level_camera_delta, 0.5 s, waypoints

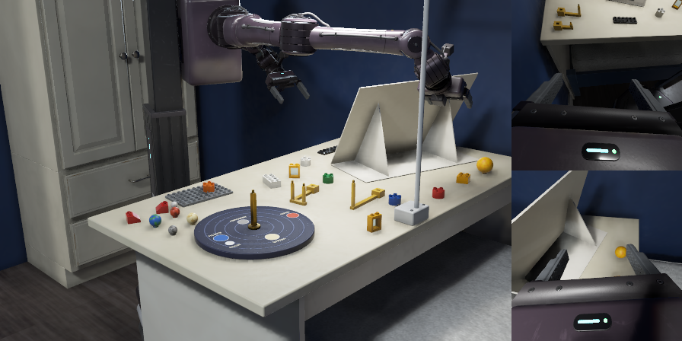R 518 381 1718, 46 56 70, 84 0 -55, 95. L 128 493 2373, 45 58 -68, -84 0 -55, 110. Base. Camera 604, -1 31 95, 100 3 0

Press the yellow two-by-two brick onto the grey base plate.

R494644470498522501500 L500500500500500500500 B500500500
